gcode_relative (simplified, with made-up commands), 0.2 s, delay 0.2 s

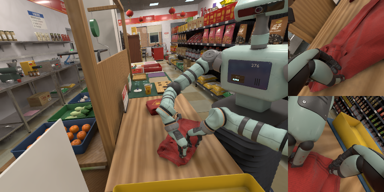R 521 11 851, 0 -1 -100, 4 100 -1, 0, tips 12 36 104, 19 42 106, 3 43 105. L 425 -12 838, 0 0 -100, -68 74 0, 12, tips 13 -27 104, 18 -52 105, 4 -52 105. Base. Camera 840 373 1333, -39 -84 -37, -89 45 -10

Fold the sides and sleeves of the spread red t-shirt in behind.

T1 G91 G1 X-0.7 Y0.8 Z-3.4
T1 M100 (thumb) 1.2 10.4 -4.3
T1 M100 (index) -1.8 -8.7 -4.2
T1 M100 (middle) 0.5 -2.6 -1.4
T2 G91 G1 X-0.1 Y-0.1 Z-0.5 A0.0 B0.0 C0.0 S13.1
